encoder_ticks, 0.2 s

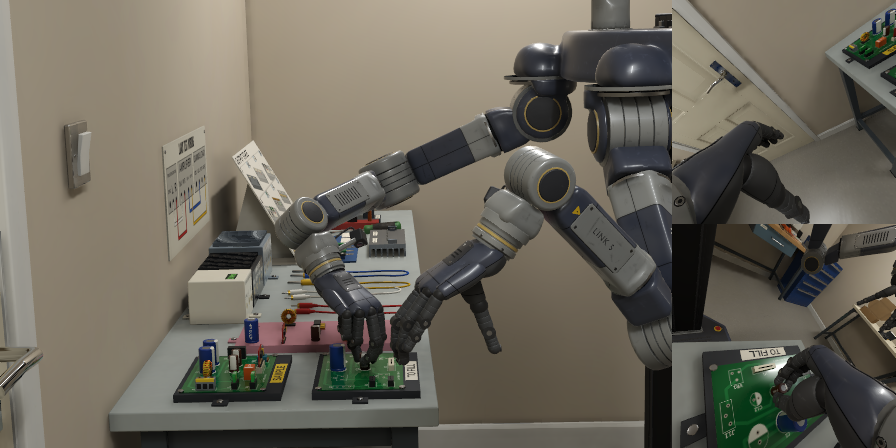R joints 12 67 -85 60 106 -77 -85, 449 34 836, -3 2 -100, -58 81 3, 7, tips 15 36 124, 24 58 125, 6 57 125, -10 43 57, -22 42 52. L joints 83 37 -43 110 47 -98 -15, 401 431 956, 0 0 -100, -100 0 0, 96, tips 15 12 123, 21 -106 124, 4 -106 125, -13 -107 122, -28 -104 102. Torso joints 573. Base. Camera 692 1740 1339, -12 -98 -17, -99 13 -3
2187,2805,1082,2725,3255,1173,1085,7,15,36,124,24,58,125,6,57,125,-10,43,57,-22,42,52,2988,2473,1560,3294,2584,934,1874,96,15,12,123,21,-106,124,4,-106,125,-13,-107,122,-28,-104,102,573,0,0,2048

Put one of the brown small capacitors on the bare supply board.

2182,2794,1080,2710,3249,1177,1072,0,17,58,115,21,45,119,6,48,121,-10,43,55,-21,42,51,2986,2475,1560,3291,2583,935,1875,96,15,12,123,21,-106,124,4,-106,125,-13,-107,122,-28,-104,102,573,0,0,2048
